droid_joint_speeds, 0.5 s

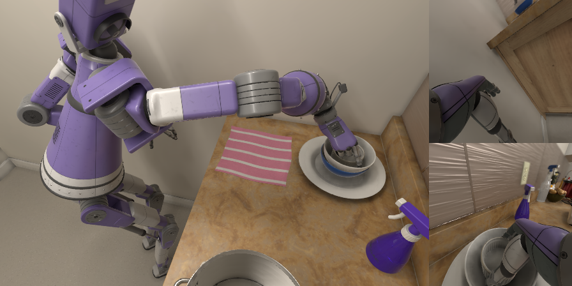R joints -49 143 40 69 -109 72 -23, 640 -444 999, 48 -15 -86, -31 -95 0, 57, tips 15 -1 125, 15 97 126, 6 45 63, -10 43 56. L joints -38 9 -8 134 -4 -23 1, 198 134 768, 22 -4 -98, -95 20 -22, 96, tips 15 12 123, 21 -106 124, 4 -106 125, -13 -107 122. Torso joints 459. Camera 25 -707 1591, 32 62 -72, 87 -49 -3

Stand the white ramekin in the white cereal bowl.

[0.11, -0.02, -0.01, 0.04, 0.03, 0.05, -0.05, 0.38, -0.002, -0.074, -0.001, -0.004, 0.075, -0.003, 0.000, 0.000, 0.000, 0.000, 0.000, 0.000, 0.00, 0.00, 0.00, 0.00, 0.00, 0.00, 0.00, 0.00, 0.000, 0.000, 0.000, 0.000, 0.000, 0.000, 0.000, 0.000, 0.000, 0.000, 0.000, 0.000, 0.000]
